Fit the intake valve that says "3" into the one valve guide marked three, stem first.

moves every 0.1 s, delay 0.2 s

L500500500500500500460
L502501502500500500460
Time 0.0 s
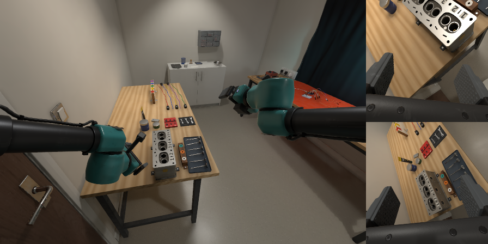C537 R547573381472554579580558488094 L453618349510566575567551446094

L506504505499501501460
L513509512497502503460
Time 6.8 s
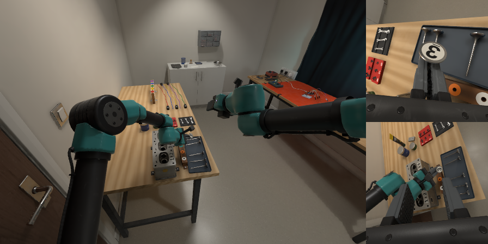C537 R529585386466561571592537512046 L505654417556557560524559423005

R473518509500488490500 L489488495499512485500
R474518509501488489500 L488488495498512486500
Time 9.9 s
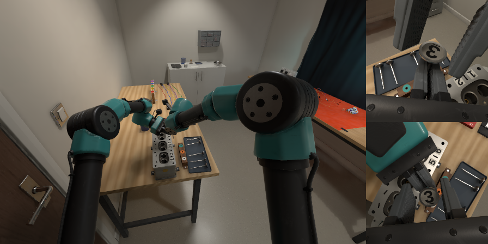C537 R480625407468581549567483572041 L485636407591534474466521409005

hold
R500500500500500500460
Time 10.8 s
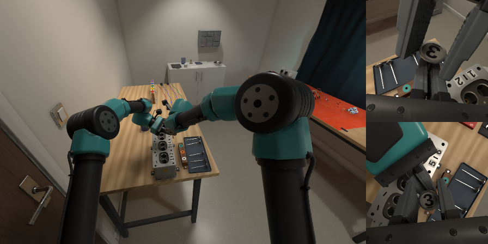C537 R480626407468581549567483572031 L485636406591533474466522409005

hold
hold
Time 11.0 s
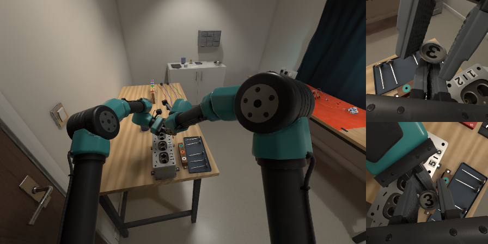C537 R480626407468581549567483572031 L485636406591533474466522409014

L498500501
L494499502
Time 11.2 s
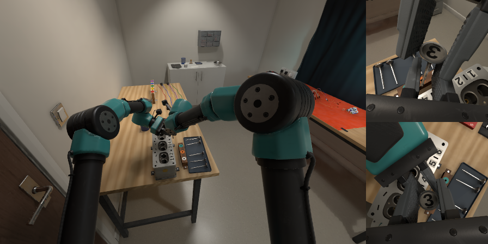C537 R480626407468581549567483572031 L485636406591533474466522409020

R499500500499501500500 L485499505500500500520
R496501499498502500500 L475499509
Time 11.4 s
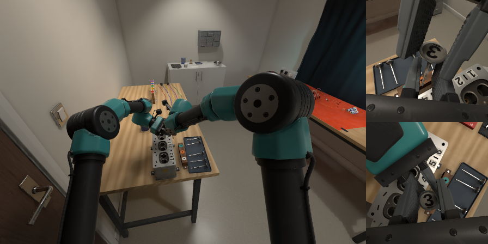C537 R480626407468581549567483572031 L484636407591533474466522409020

R491503497496503501500 L466499513
R486505496494504501500 L461499515
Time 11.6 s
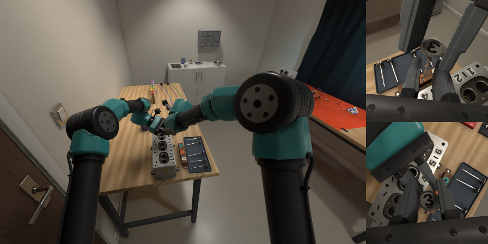C537 R480626407469582549568484572031 L480636408591533474466522409029

R481508495492506501500 L459500515
R477511493490508501500 L461500514
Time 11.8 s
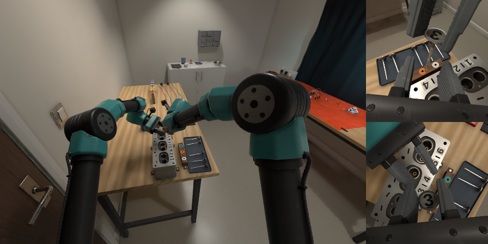C537 R478626406469583546570487570031 L472635411590534474466522409040

R478513492490507501500 L467501512
R483515494492505501500 L479501508
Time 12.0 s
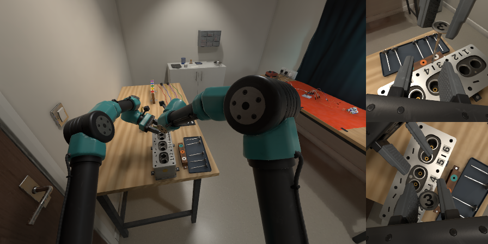C537 R473628405471586542574492567031 L463635414591534474466522409040

R489517496494504501500 L489500504
R495518499497502500500
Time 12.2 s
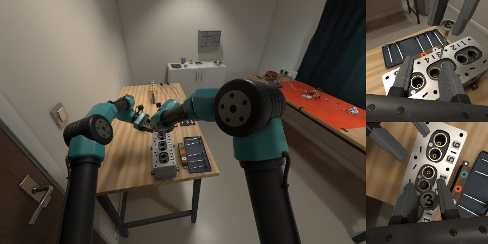C537 R468631403472588537577497564031 L456635417591534474466522409040

R498518500
R500516500 L500500500
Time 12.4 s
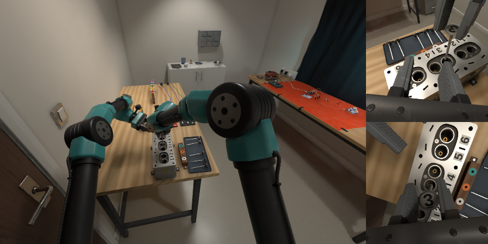C537 R466635402473590535579500562031 L454635417591533474466522409040

R500512500
R500508500
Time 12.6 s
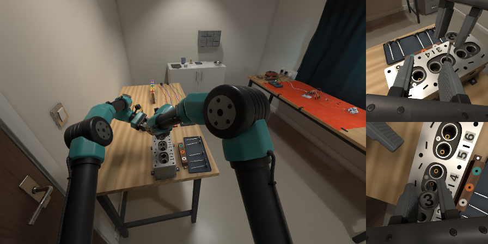C537 R466639402473590535579500562031 L454635417591533474466522409040

R500504500
hold
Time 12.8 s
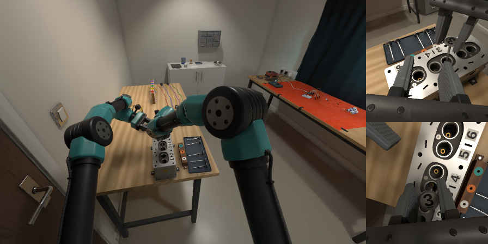C537 R466642402473590535579500562031 L454635417591533474466522409040

hold
hold
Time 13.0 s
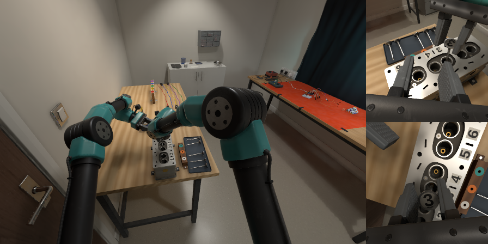C537 R466643402473590535579500562031 L454635417591533474466522409040

R500501500499500500500
R501502500498500501500
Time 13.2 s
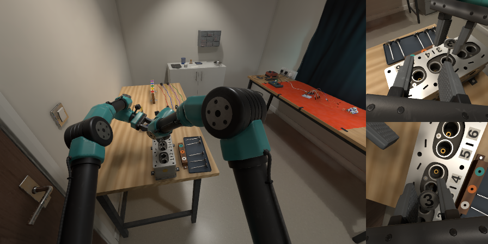C537 R466643402473590535579500562031 L454635417591533474466522409040

R501503500
R500503500
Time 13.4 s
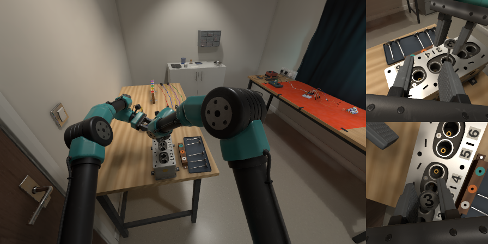C537 R466643402472590533579501562031 L454635417591533474466522409040

R500503500
R500504500
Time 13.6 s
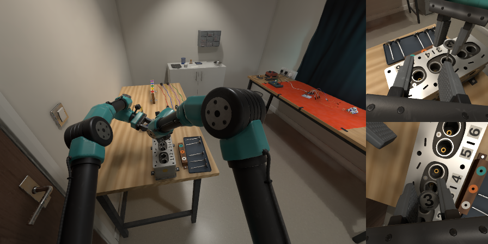C537 R466644402472590533579502562031 L454635417591533474466522409040

R500504500
R500504500
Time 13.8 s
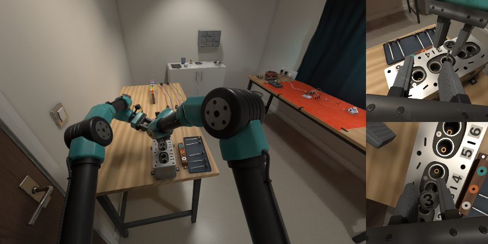C537 R466645403472590533579502562031 L454635417591533474466522409040

hold
hold
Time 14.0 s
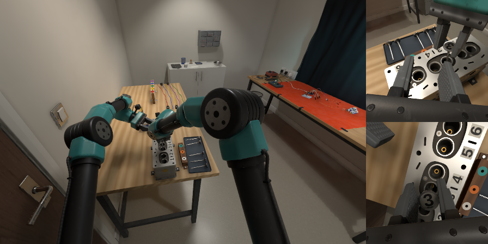C537 R466645403472590533579502562031 L454635417591533474466522409040

hold
R500504500
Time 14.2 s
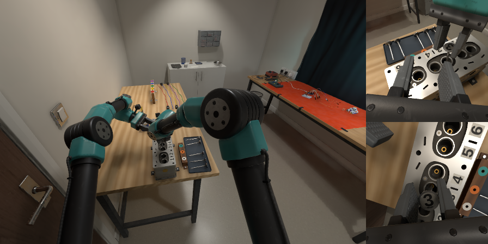C537 R466646403472590533579502562031 L454635417591533474466522409040

R500508500
R500514500
R500519499
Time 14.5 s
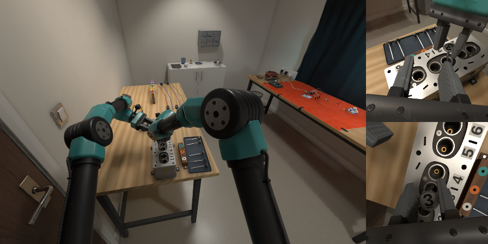C537 R466647402472590533579502562031 L454635417591533474466522409040

R499526500
R499519500
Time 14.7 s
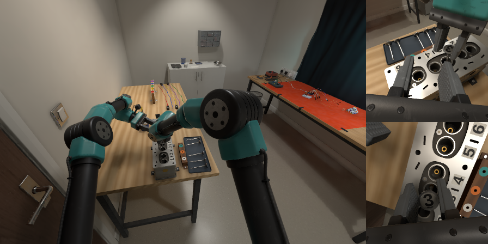C537 R466649402472590533579502562031 L454635417591533474466522409040

R500513500
R500508500500500500510
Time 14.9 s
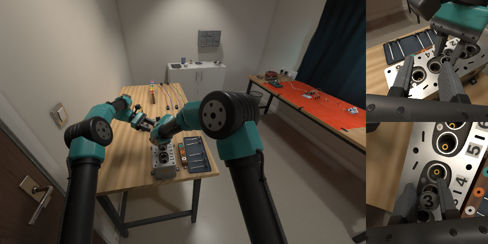C537 R466654402472590533579502562031 L454635417591533474466522409040

R500504500500500499509
hold
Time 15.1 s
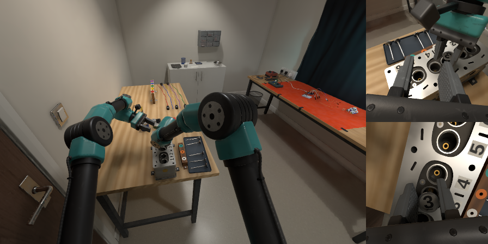C537 R466656402472590533579502562031 L454635417591533474466522409040

hold
hold
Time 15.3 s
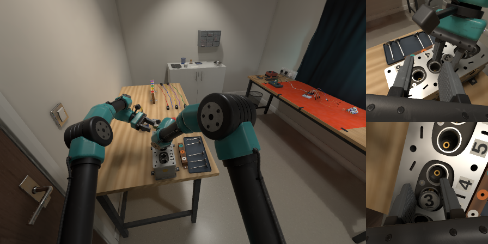C537 R466657402473590533578501562040 L454635417591533474466522409040

hold
R500499500500500500468
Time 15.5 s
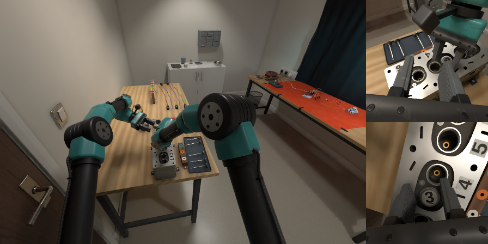C537 R466657402473590533578501562040 L454635417591533474466522409040

hold
hold
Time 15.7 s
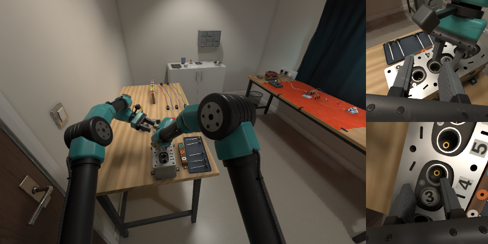C537 R466657402473590533579501562036 L454635417591533474466522409040

hold
hold
